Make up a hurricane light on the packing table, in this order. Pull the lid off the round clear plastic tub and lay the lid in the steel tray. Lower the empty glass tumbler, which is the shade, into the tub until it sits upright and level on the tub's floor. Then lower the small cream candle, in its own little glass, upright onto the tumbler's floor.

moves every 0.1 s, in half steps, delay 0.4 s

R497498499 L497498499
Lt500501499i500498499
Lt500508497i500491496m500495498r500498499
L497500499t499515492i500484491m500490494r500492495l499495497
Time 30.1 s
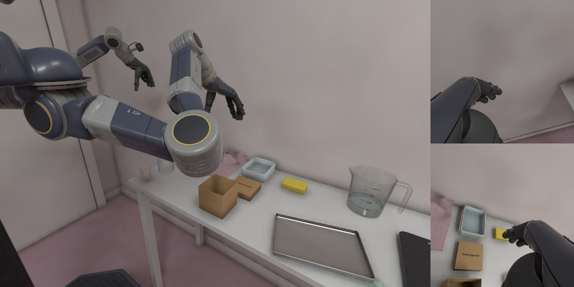C523 R503549410500600501587499549096t515488623i521606624m504606625r487607622l472604602e487538329 L414536508505600502459504409096t515512623i521394624m504394625r487393622l472396602e329518491

Lt501520487i500478485m500481487r500485490l499489492
Lt502517486m500481486r500483488l498482484
Lt499510491i500489489l499486487
Lt499504495i500495494m500493494r500492494
Lr500494495l499496495
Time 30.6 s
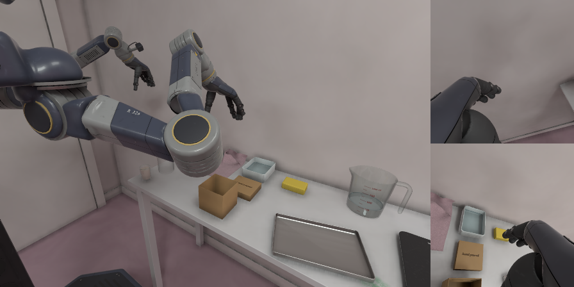C523 R503549410500600501587499549096t515488623i521606624m504606625r487607622l472604602e487538329 L414536508504600502459504409096t515519620i521389622m504389623r487391620l472395602e329517491

hold
Rm500498500 Ll499498497
Ri498500500m500481499r500489501l500498501
Ri496500500m500456485r500458494l502476507
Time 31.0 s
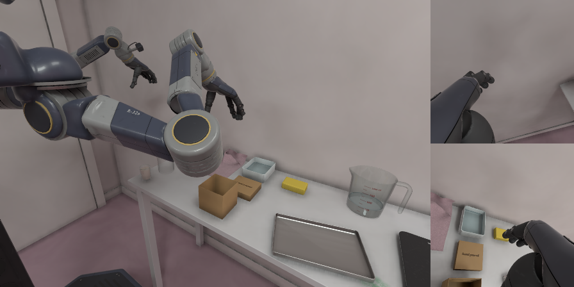C523 R503549410500600501587499549096t515488623i521606624m504606625r487607622l472604602e487538329 L414536508504600502459504409096t515536607i521371608m504371609r487374608l470378587e329518491

Ri495500500m502444462r502436467l506446496
Rm502458456r503448447l507438468
Ri498500500m502481468r502475456l504461454
Rl502488462
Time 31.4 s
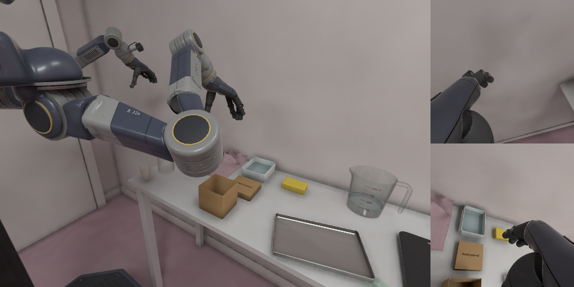C523 R503549410500600501587499549096t515488623i521606624m504601625r487605622l472604603e487538329 L414536508504600502459504409096t515536606i521370607m504369608r487370605l470377586e329518491

Rm500499494l500500484
Rm500500495r500501495l501500495 Lt500500501i500501501m500501501r500501501l500499499
R498502511503496501500 L506506498501498496500t500493507i500509508m500509508r500509508l502506506
R496508529504492505500 L516516498499494490500t500491509i500504504m500503503r500506505l501502502
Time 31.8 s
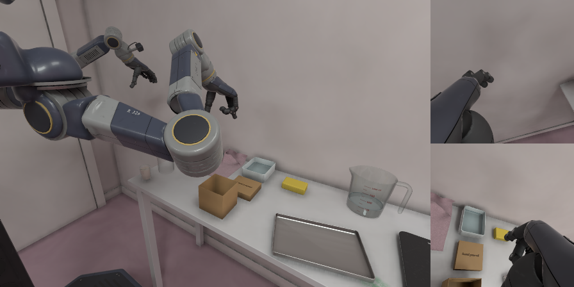C523 R503549410500600501587499549071t515488623i516604624m506544582r490539575l478538577e487538329 L414536508504600502459504409096t515536606i521370607m504369608r487369605l470377586e329518491

R494516549507488508500l500501499 L527526499497490486500t500490506i500505503m500503501r500506504l501503503
R493520564508484510500 L537534497498488482500t500500499i500504503m500504503r500504503l500502502
R494522577510480511500 L545542496498484477500t500500499i500505504r500504504
R491524588514478514500e507522550 L552548496499482473500r500504503l501503503
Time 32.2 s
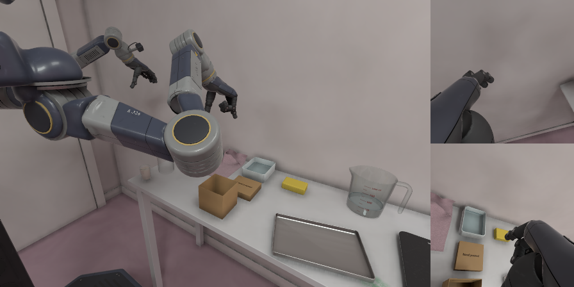C523 R503549411500600502587499550072t515488623i516605624m506543575r490540567l479538561e487539330 L415537507506600502460504409096t515535608i521372609m504371610r487371607l470378587e329518491

R491528593514476514500 L556552495498482471500t500499501i500503502m500504503
R491528594514476514500 L556554495496480472500t500498501e531546497
R490528597514476516500 L557556494496480472500t500498501l500501501e530544496
R490530597514476516500 L557556494498480471500i500501501e533548492
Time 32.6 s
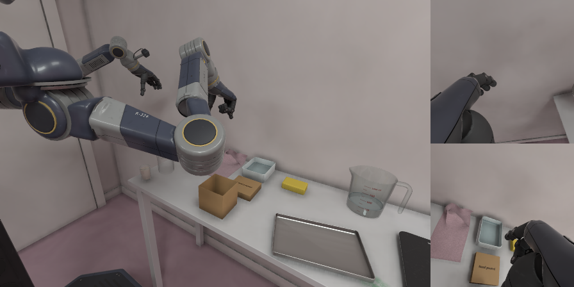C523 R501554425492599507580503560072t515488623i516605624m506543574r490540566l479539560e489543339 L424544507519598501469507405096t515529613i521379614m504377615r487379613l471382592e333525492

R492528596514474516500 L557554494498480471500t500499501e536552489
R492528596515476514500 L557554494496480472500t500496502i500504502m500503501e540552486
R492528596515476514500 L557556494496480472500t501481507i500512504m500507502e538554482
R492528596514476514500 L557556494498480471500t500499501i500499500m500499500e541550479
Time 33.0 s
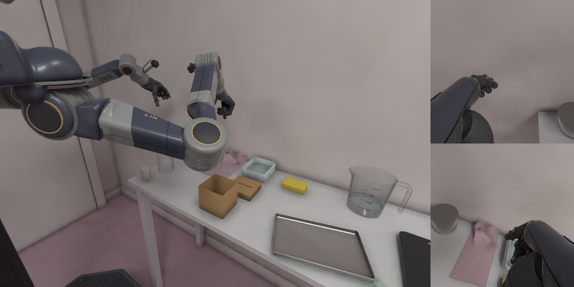C523 R499560447477596514567505574072t515488623i516605624m506543574r490540566l479539560e490548351 L438556506539592503486510402096t515527614i521382616m504381618r487381614l472384593e339535492

R492526590514478514500 L557554494498480471500m500498499e542550474
R493522581513480512500 L557554494498480471500m500496499e545546471
R494516566512484510500 L553550494497482474500e544540469
R494514553509488507500 L547544494498484475500t500502499e540534471
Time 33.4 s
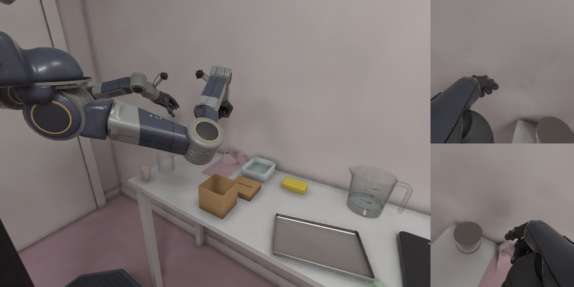C523 R497567469463591517551505586072t515488623i516605624m506543574r490540566l479539560e488551367 L452568506557582508503508400096t515520617i521386619m504384619r487381614l472385594e348547489

R495508534506492504500 L537536495499486479500e537524474
R496500512 L528528496498490484500
L518516496499494490500
L505506496
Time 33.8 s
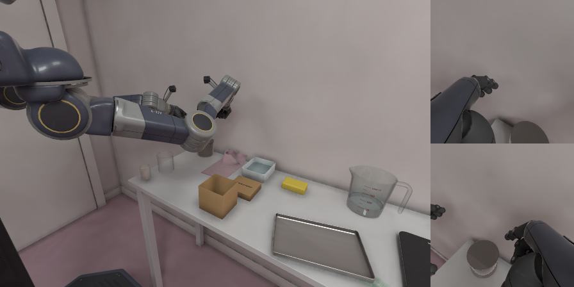C523 R495573487451585518536502593072t515488623i516605624m506543574r490540566l479539560e483551384 L466580505571568516518504402096t515523617i521382617m504382618r487381614l472385594e357556483

hold
hold
hold
hold
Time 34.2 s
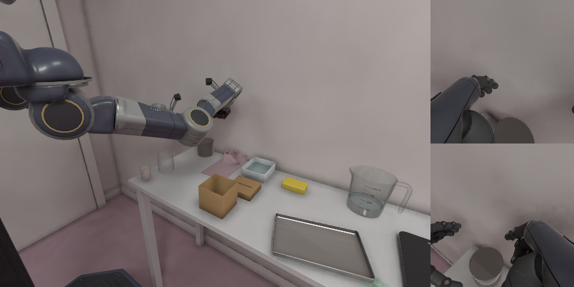C523 R495574492449584518533500594072t515488623i516605624m506543574r490540566l479539560e481549389 L473586505578559521526500404096t515524616i521382617m504381618r487381614l472385594e363561478

hold
R495496498 L497496499
R494496496
L496496499
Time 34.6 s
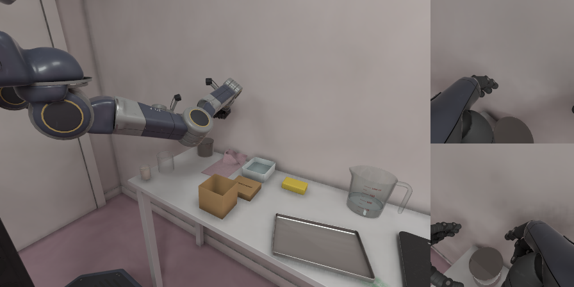C523 R495574492449584518533500594072t515488623i516605624m506543574r490540566l479539560e481550389 L473586505578559521527500404096t515524616i521382617m504381618r487381614l472385594e364561478

hold
hold
L512512504t500499500i500501500m500501500r500501501l500501501
L527528510
L536542511499498498500
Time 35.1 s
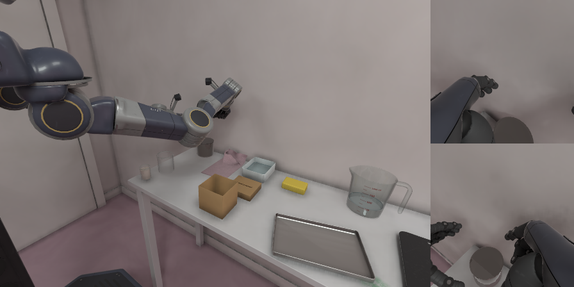C523 R495574491449584518533500594072t515488623i516605624m506543574r490540566l479539560e481550388 L473586505578559521527500404096t515524616i521382617m504381618r487381614l472385594e363561478

L539550514t500500501
R497498499 L534562511m500500501
L526570508e539506467
L517568505
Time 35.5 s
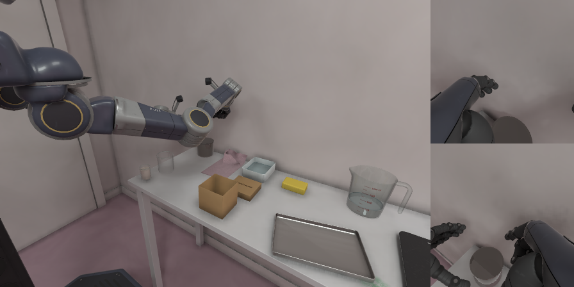C523 R495574491449584518533500594072t515488623i516605624m506543574r490540566l479539560e481550388 L476589506578559521526500404096t515524616i521383617m504382618r488382615l472385594e366561476

L510558503
L503550501
L500540500
L497532499
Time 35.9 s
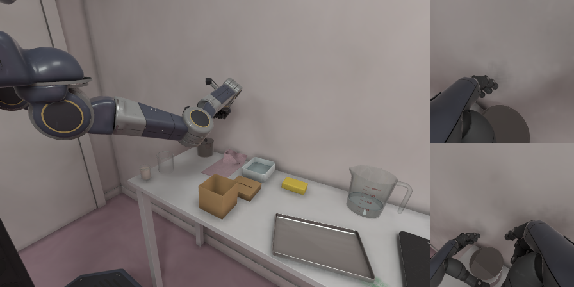C523 R495574491449584518533500594072t515488623i516605624m506543574r490540566l479539560e481550388 L484603508578559522527499404096t515524617i521383617m504382619r488382615l472386595e375563469

L497526499
L496516499
hold
hold
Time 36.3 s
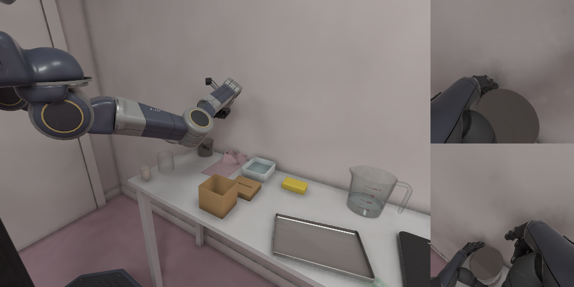C523 R495574491449584518533500594072t515488623i516605624m506543574r490540566l479539560e481550388 L486615509578558522527499404096t515524617i521383617m504382619r488382615l472386595e379565464

hold
Lt500491504i500508505m500510505r500508505l500508506
Lt500488506i500512507m500513506r500512507l500511508
Li500512506m500513505r500512506l500510507
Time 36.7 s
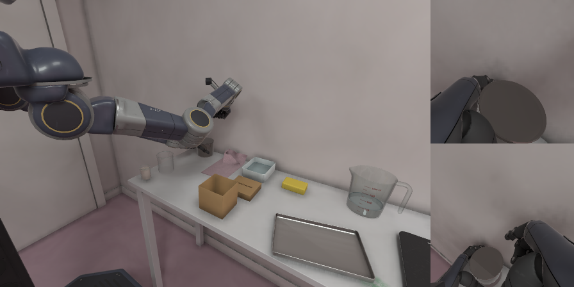C523 R495574491449584518533500594072t515488623i516605624m506543574r490540566l479539560e481550388 L486619509578558522527499404096t515524617i521383617m504382619r488382615l472386595e380567462

Lt500494503i500513504m500511502r500512503l500510506
Lt500501500i500499500r500511500l500508504
Lt500501500m500506501r500505500
Lm500506500r500504500
Lt500490503i500505501m500503500r500499500l500499500
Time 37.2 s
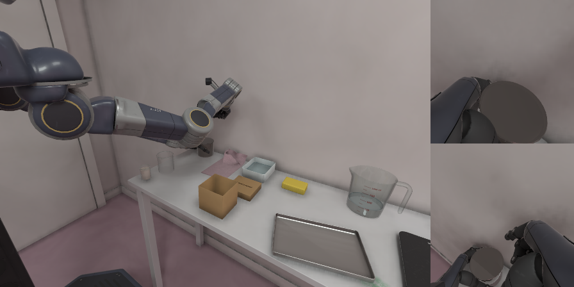C523 R495574491449584518533500594072t515488623i516605624m506543574r490540566l479539560e481550388 L486619509578559522527499404096t515514622i521393623m504394625r488393621l472395602e380566462

Lt501470505i500516504m500506500
Lt502451502i499525504m500512500
R496502499 L497494499t502450499i499525503m500517499
R492508503 L495490498500502500500t502452496i499529504m500524498r500502500l501501500
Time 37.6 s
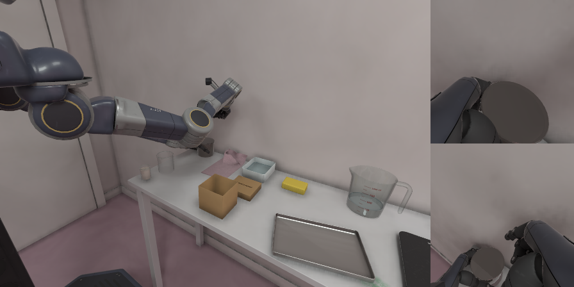C523 R495574491449584518533500594072t515488623i516605624m506543574r490540566l479539560e481550388 L486619509578559522527499404096t515514622i521392623m504403625r488402622l472403606e380566462

R491514505 L495488498500506500500i500529504r500505500l501504502
R491514505 L492494494500512500500r500505500
R491514505 L488498491502518499500i500531504
R489516506 L485498488502522499500t502452496m500524497r500507501e461504529
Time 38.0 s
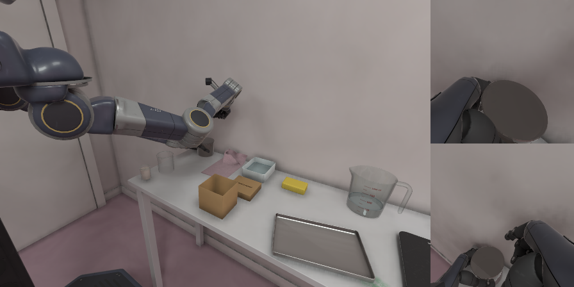C523 R495574491449584518533500594072t515488623i516605624m506543574r490540566l479539560e481550388 L486618509578559522527500404085t515500626i520399625m504402625r488402622l472402606e380566462

R489516506 L485496486500526500500e458500532
R491514505 L483498487498530501500
R491514505 L483498487500532500500
R491514505 L484498485499532498500
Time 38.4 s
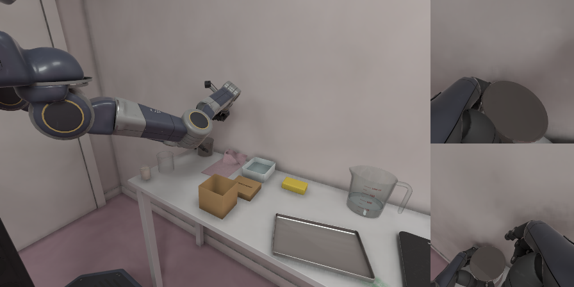C523 R494577493449584518533500594072t515488623i516605624m506543574r490540566l479539560e480551389 L485617508580559515519500402086t515502625i520398625m504403626r488405621l473406607e375568466

R491514505 L486498486499528498500
R491514505 L487498488500524500500
R491514505 L488498491500518500500
R493514505 L492500494500512500500
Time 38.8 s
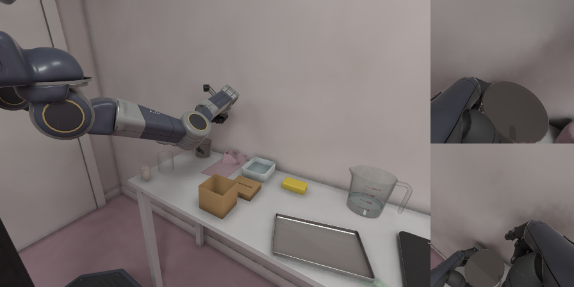C523 R492581494449584518533500594072t515488623i516605624m506543574r490540566l479539560e479553390 L482617504581559498497500400086t514503625i520398625m504404626r487406622l473406607e365568473

R493514505 L494504496500508500500
R493514505 L497508497
R492510503 L497508499
hold
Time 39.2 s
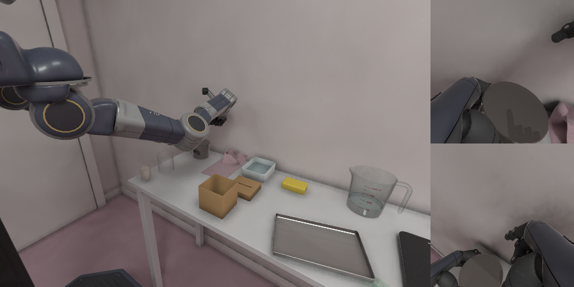C523 R491585496449584518533500594072t515488623i516605624m506543574r490540566l479539560e478554391 L479617501579558483479500402086t514503625i520399626m504405626r487406622l473406607e358567477

R497500499
hold
hold
R490518501
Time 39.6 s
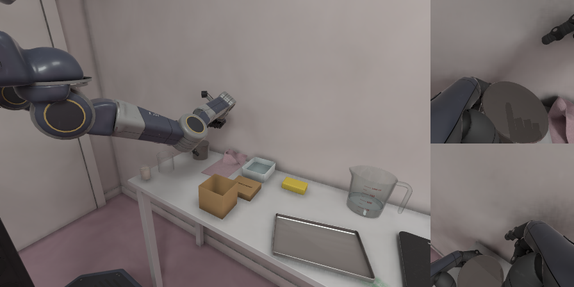C523 R490588497449584518533500594072t515488623i516605624m506543574r490540566l479539560e477556392 L479618501579558480475500403086t515503625i520399626m504405626r487407622l473406607e358568477

R481538505 Lt502452497i500531503m500522497
R475550507
R475552507
R479546506
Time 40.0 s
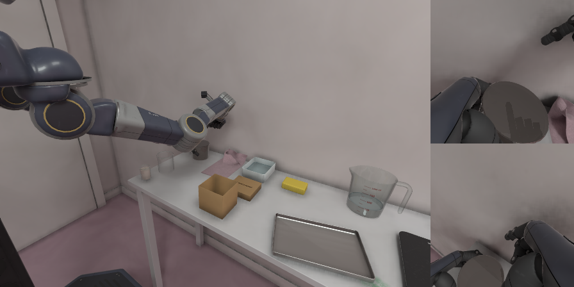C523 R490588497449584518533500594072t515488623i516605624m506543574r490540566l479539560e476556392 L479618501579558480475500403086t515503625i520399626m504405626r487407622l473406607e357568477

R482536504
R486528503
R488526502e495504504
R488524502
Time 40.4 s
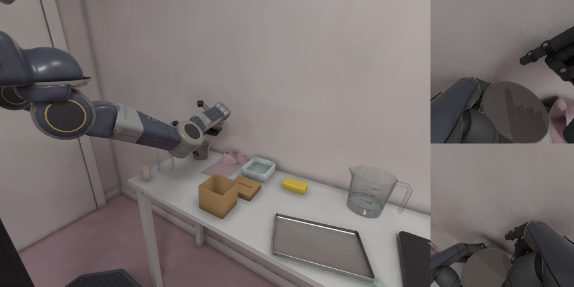C523 R485600499449584518533500594072t515488623i516605624m506543574r490540566l479539560e474561393 L479618501579558480475500403086t515503625i520400626m504405626r487407622l473406607e357568477

R490520501
R492512501
hold
hold
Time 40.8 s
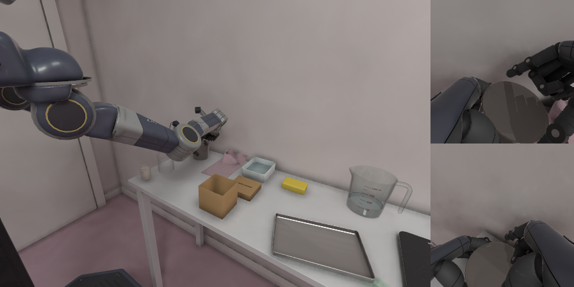C523 R482607500449584518533500594072t515488623i516605624m506543574r490540566l479539560e472564393 L479618501579558480475500403086t515503625i520400626m504405626r487407622l473406607e357568477

Ri500496501
Ri499489501
Rt500501500i499492501
Rt500515504i500490503m500500499r500500499l500500499
Rt500536505i501472504m500500497r500500497l500500497 L499502498t502452497i500528503
Rt501554500i503451498l501500497
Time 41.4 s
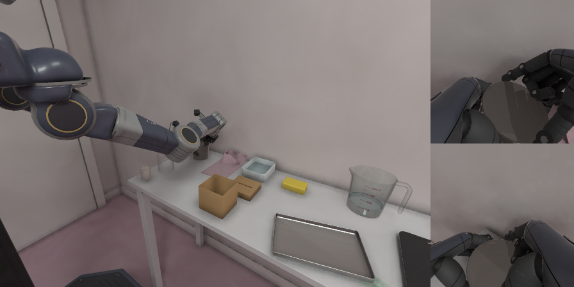C523 R481609500449584518533500594071t515487623i516604624m506543574r490540566l479539560e471565394 L479618501579558480475500403086t515503625i521400626m504405626r487407622l473406607e357568477

Rt501553499i503449497m500500497r500500497
R497496497t501556498i503448496m500500497r500500497l501501498 L499502498
R497486497t501556498m500500497l501501498 L499504498
R497478499t501554498i504446496m500500497r500500497l500500498 Le509492501
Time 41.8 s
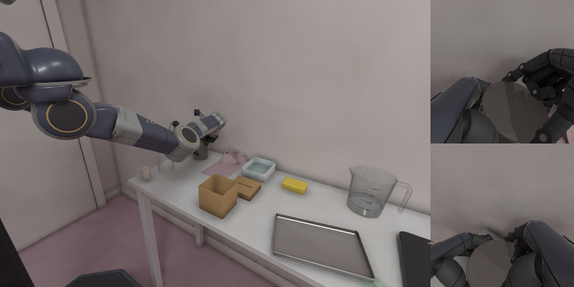C523 R481609500449584518533500594066t516490624i515600626m506544573r490540565l478539559e471565394 L479619501579558480476500403086t515503625i521400626m504405626r487407622l473406607e357568477

R498472501m500500497r500500497l500500498 L499506498
R498466501 L497508497
R499478496t503551498i506444496m501500497r500501497l500501498 L497508497t500453497
R501480497 L497506499
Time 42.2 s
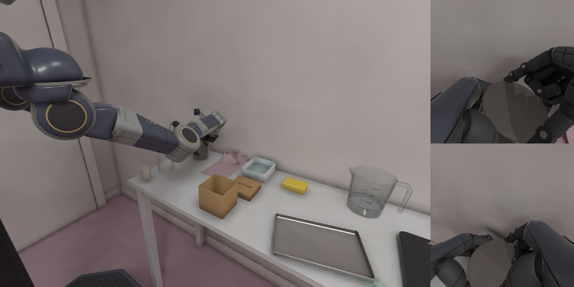C523 R481608500449584518533501594062t514494625i513599625m506544569r490540562l479540555e471564393 L479619501579558480475500403086t515503625i521400626m505405626r487407622l473406607e358568476

R501480497
R503474497501500502500i501444495m500501498r500501499l500501498 L497504499
R505468496 L497502499
R507462495t506551498r500501499 L497500499
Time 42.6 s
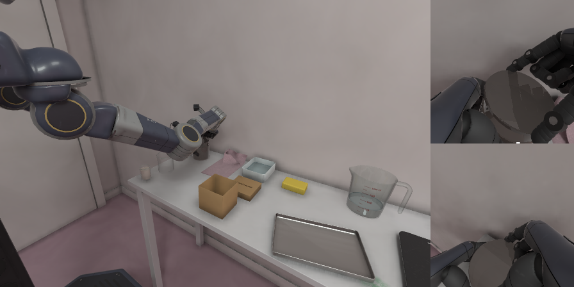C523 R481602500449584518533500594061t514495625i515600625m506544566r490540559l478540553e472563393 L479619501579558480475501403086t516503625i521400626m505405626r487407622l473406607e358568476

R509462495
R505476496
Rt506551498i501445495r499502499
L497500499
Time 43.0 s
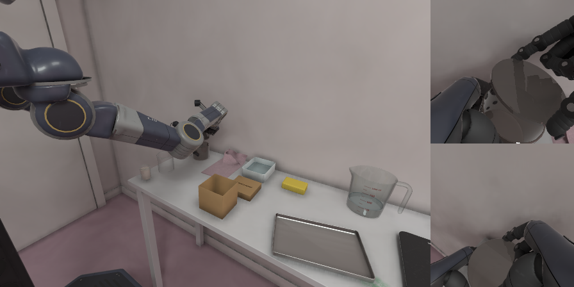C523 R482597500448584518533500594062t512495625i518599626m507544563r490541557l478542551e474561393 L479619501579558480475501403086t515503625i521400626m505405626r487407622l473406607e358568476

hold
R501498496500502500500 Lt500465500i500522503m499517499r501503500
R508498480499508498500 Lt500488502i500507502m500506500r500501500
R516498462499514498500 Lt500501500i500499500m500499500r500499500l500499500
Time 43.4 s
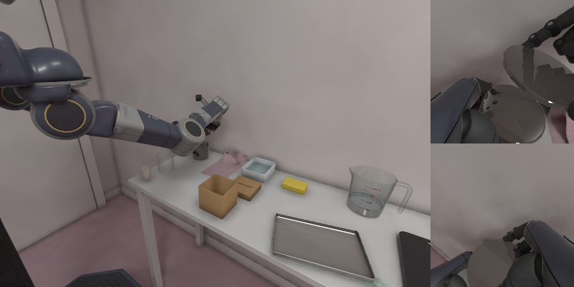C523 R483592500448584518533500594062t515494625i517599626m507545563r490542556l478542551e475559393 L479619501579558480475500403086t515503625i521400626m505405626r487407622l473406607e358568477

R523500447498520501500t500551498e521520439 Lt500502500i500499500m500498500r500498500l500498499
R530500436498526501500 Lt500502500i499500500m500497500r500496500l500497499
R537500425498530501500 Lt500501500i500499500m500496500r500495500l500495498
R541498419496534501500 L499496498t500509496i500489494m499484496r500483496l499484490
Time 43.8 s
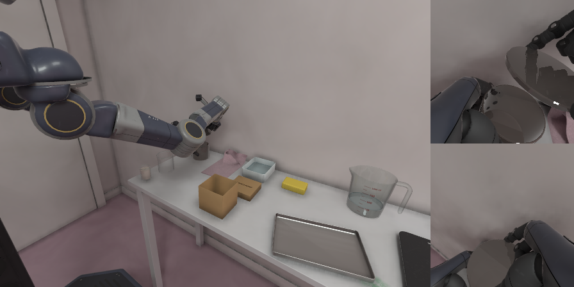C523 R484592498449584519536500593062t517494625i514599626m507545563r489543556l478542551e476560390 L479619501579558480475500403087t515504625i521399626m505404626r488407622l473406607e358568477

R544498414496536499500 L497484499t500511494i500486491m499486495r500484496
R544498414497534499500e498520424 L496466499t501512493i500485490m499490496r500487496
R542500415496534499500 L492448503t500505497i500498497l499494496
R542500415496536499500 L490434501t502500500i500504502l499496497e489452529
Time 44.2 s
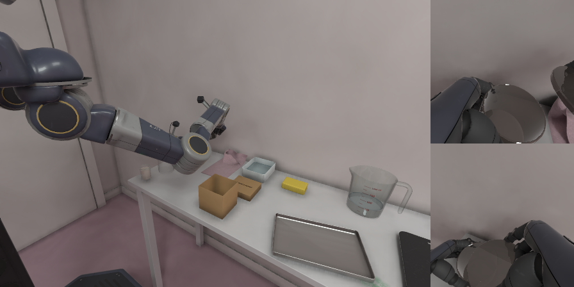C523 R492592485454584528553501585062t516494625i514599626m507545563r489543556l478542551e480566374 L479619500579558480475500403096t515510624i521394624m505401626r488403622l473404606e358567477

R540500416496536499500 L485420499l499496497e484442533
R540502417496534499500 L476414492i500504503l500499499e474438533
R541504419497534499500t500551498 L456428471502502506500t499500500
R539506420497536499500 L434450453505502513500t498500500
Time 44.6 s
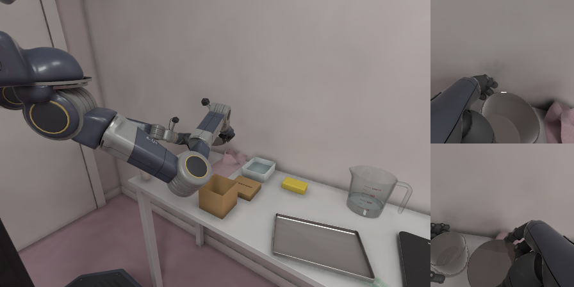C523 R502592466463585538574502567062t516494625i514599626m507545563r489543556l478542551e479571357 L479612501579558480476500403096t515521618i521381616m504387622r487387618l473392600e356563480

R537504421496536501500e478516463 L421470441504502516500e450466520
R539504420496534499500e482510466 L418484436504502516500e452470515
R539506420496534499500e480512469 L418488436504502516500e455474512
R540506422496536499500e478512474 L419488435504504516500e461476510
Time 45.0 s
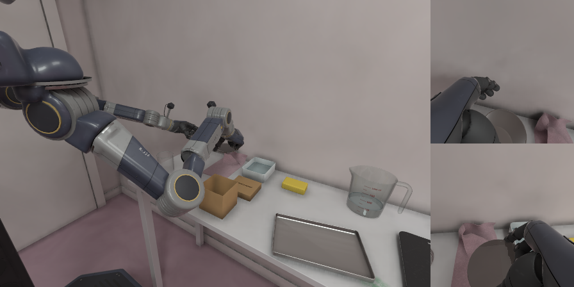C523 R512593448475586545590503544062t516494625i514599626m507545563r489543556l478542551e475576344 L473596498578560480475500403096t517519619i521387620m504387622r487386618l472389597e350551487

R542506421497536499500e479510478 L422488437503504514500e466476506
R539506420497536499500e482510479 L426488442503502514500e472476506
R539506420496536499500 L435490449502502512500e480480503
R540504422496536499500 L446492456503502509500e484482504
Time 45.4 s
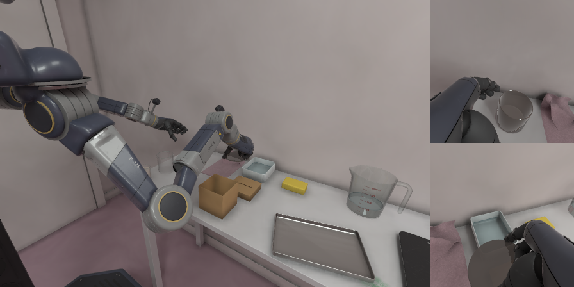C523 R522594431488587548598504518062t514494625i514599626m507545563r489543556l478542551e469580336 L455591485570569482475500403096t515519619i521387620m504387622r487386618l472389598e339545490

R540504422496536499500 L460494465503502508500e494490500
R540506422497536499500t502550498i504444495 L470494477502502506500e496492499
R542506421497536499500 L485496488
R540506422496536499500 L494498496
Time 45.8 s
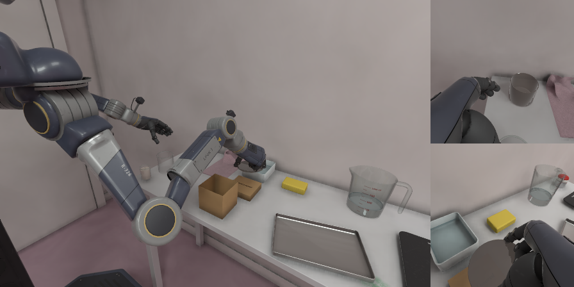C523 R532596413501588547599504490062t514495625i514599626m507545563r489543556l478542551e465583331 L438589472562577483473500404096t515519619i521387620m504387622r487386618l472389598e332540492

R541504424496536499500
R541506424497536499500e504494494
R539514426497536499500e505494496
R536524430496534499500e504498501
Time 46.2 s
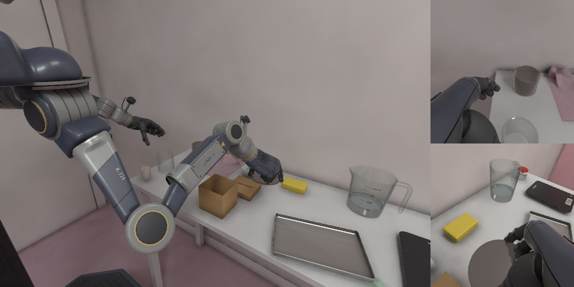C523 R542597395514589543593503463062t514494625i514599626m507545563r489543556l478542551e462583329 L432588467558579484472501404096t515519619i521387620m504387622r487386618l472389598e330538492

R533540433497528499500e498502501
R535554437497522499500
R529560445497516499500
R522558456499512498500
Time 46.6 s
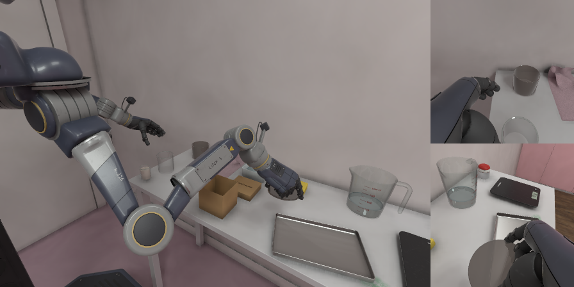C523 R552600378526590536579502439062t514494625i514599626m507545563r489543556l478542551e462583328 L432588466558579483472500404096t515519619i521387620m504387622r487386618l472389598e330538492

R515548465500510500500
R511538473500510500500
R507528485
R502522493e502500499
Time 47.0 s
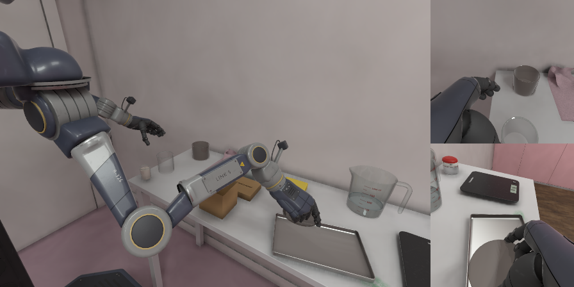C523 R560611364531590529568500426062t514494625i513599626m507545563r489543556l478542551e461584328 L432588466558579483472500404096t515519619i521387620m504387622r487386618l472389598e330538492

R499518498
R497516499t501537502i504457500
R497510499t500512502i501485502
Rt500499500i500501500
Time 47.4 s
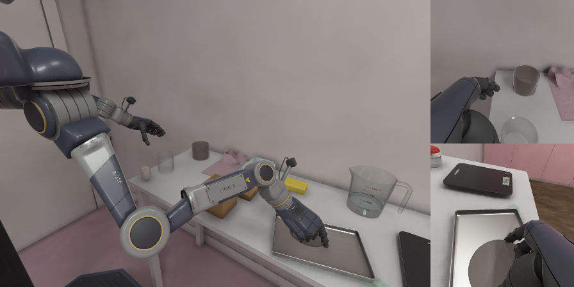C523 R563621358533590527563500422062t514494625i513599626m507545563r489543556l478542551e460585329 L432588466558579483472500404096t515519619i521387620m504387622r487386618l472389598e330538492

R498500501t500499500i499503499
Rt500499500i499504499
Ri499502499
hold
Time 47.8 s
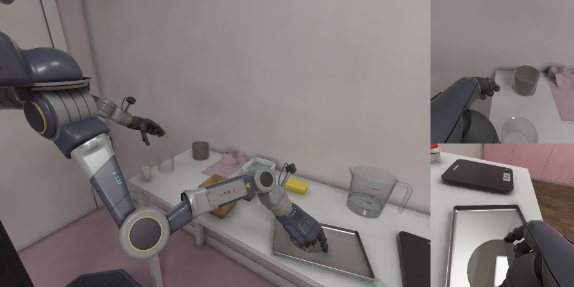C523 R564624358533590527563500422063t514493624i515598626m507545563r489543556l478542551e459586329 L432588466558579483472500404096t515519619i521387620m504387622r487386618l472389598e330538492

Ri500502499
Ri500503499
hold
Rt500501501i499504499 L497500499
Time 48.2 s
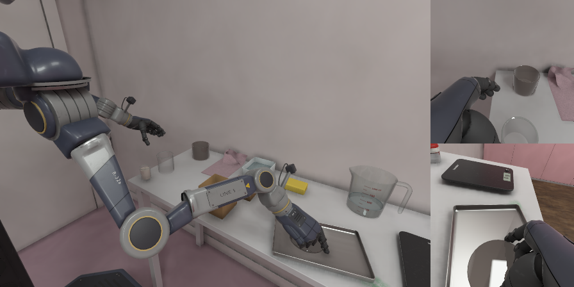C523 R564625358533590527563500422068t514490624i514602625m507545563r489543556l478542551e459586329 L432588466558579483472500404096t515519619i521387620m504387622r487386618l472389598e330538492

hold
hold
L498500501
Ri500499500
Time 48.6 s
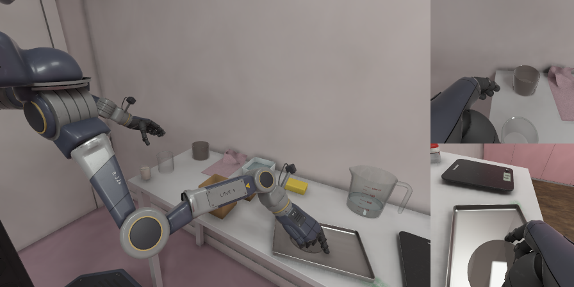C523 R564625358533590527563500422068t514490624i514602625m507545563r489543556l478542551e459586329 L432588466558579483472500404096t515519619i521387620m504387622r487386618l472389598e330538492

Rt500501501
hold
Lt500499501i498501501m500513501r500505501
Lt500497502i496504502m500545493r500530502l500514507
Lt500494504i495506503m501562472r501564482l504549506
